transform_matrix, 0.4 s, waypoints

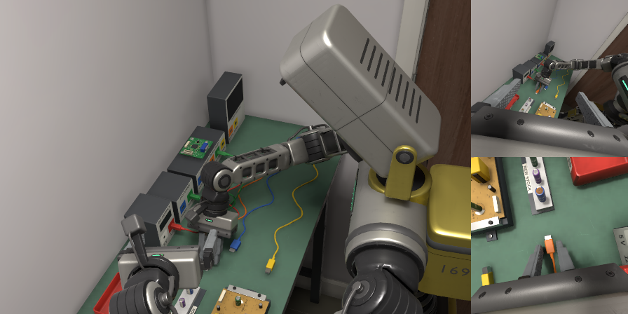R 434 -70 24, 4 41 -91, 99 -12 0, 27. L 379 186 400, 15 -89 -43, -98 -20 8, 110. Base. Camera 102 704 1071, 23 -72 -66, -97 -26 -6
right matrix: 0.108 0.993 0.045 0.434 0.904 -0.117 0.412 -0.070 0.414 -0.004 -0.910 0.024; gripper: 0.027
left matrix: 0.153 -0.977 0.146 0.379 -0.406 -0.197 -0.893 0.186 0.901 0.078 -0.427 0.400; gripper: 0.110
base: 0.000 0.000 0.000

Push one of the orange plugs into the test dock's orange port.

right matrix: 0.104 0.994 0.046 0.435 0.904 -0.113 0.413 -0.070 0.415 -0.001 -0.910 0.016
left matrix: 0.153 -0.977 0.146 0.378 -0.406 -0.197 -0.893 0.186 0.901 0.077 -0.426 0.400
